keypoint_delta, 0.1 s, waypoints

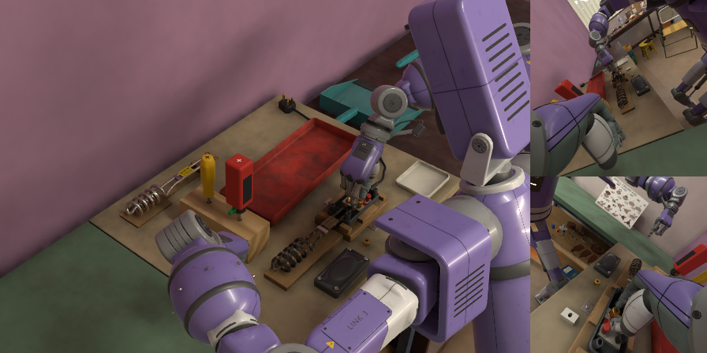R 229 1023 1152, 0 100 0, -61 0 -79, 10, tips 14 30 124, 15 66 126, 6 45 64, -10 42 58. L -39 945 829, 0 100 0, -49 0 -87, 0, tips 21 -44 80, 17 -46 124, 6 -44 75, -10 -40 66. Base. Camera 1926, 1 64 77, 100 -2 0

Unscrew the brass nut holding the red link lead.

R501499499508501498493500500t502499500i500499500m500500502r500499503 L500500498500500503500500503t500500499i499499501m500500501r500500501 B499500500
